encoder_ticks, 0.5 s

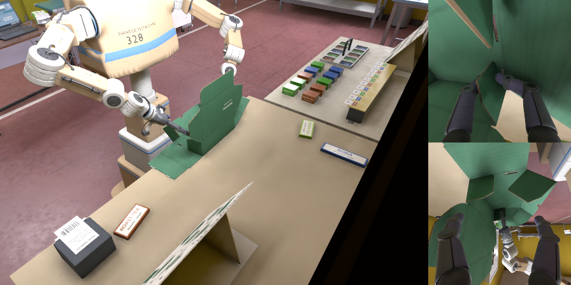R joints 92 50 -124 106 -16 12 -22, 400 -158 136, 15 70 -70, -98 22 1, 126, tips 0 -75 146, 0 74 147. L joints 66 21 -88 78 -56 -17 43, 442 103 21, 18 -31 -93, 9 95 -30, 0, tips 0 -1 140, 0 -12 147. Torso joints 606. Base. Camera 1100 -812 831, -48 60 -64, 79 62 -1
3100,2619,635,3251,1862,2186,1794,126,0,-75,146,0,74,147,2796,2291,1045,2931,1414,1855,2538,0,0,-1,140,0,-12,147,606,0,0,2048

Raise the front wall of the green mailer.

2886,2625,673,2937,2009,2513,1519,126,0,-75,146,0,74,147,2789,2282,1037,2912,1416,1856,2530,1,0,-13,134,0,26,124,606,0,0,2048
